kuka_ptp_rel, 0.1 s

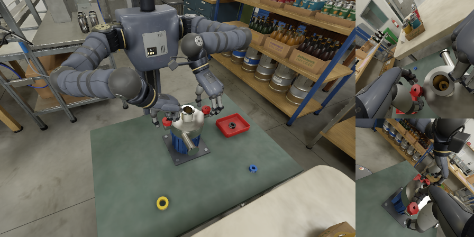R joints 84 36 -66 74 112 -88 -57, 573 -145 186, 1 1 -100, -13 99 1, 46, tips 15 15 125, 24 78 125, 6 75 125, -10 40 66, -22 40 59. L joints 94 15 -81 93 56 -100 88, 580 13 186, 0 0 -100, -96 -29 0, 47, tips 15 -15 124, 24 -78 126, 7 -78 125, -10 -41 66, -21 -39 60. Torso joints 605. Camera 939 -285 591, -63 32 -71, 44 90 1

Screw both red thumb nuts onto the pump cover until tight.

R: PTP_REL {A1 0.00, A2 0.08, A3 0.02, A4 0.17, A5 0.01, A6 0.03, A7 0.08}
R: GRIP(48.9)
L: PTP_REL {A1 0.01, A2 0.07, A3 0.01, A4 0.13, A5 -0.01, A6 -0.04, A7 0.04}
L: GRIP(47.3)
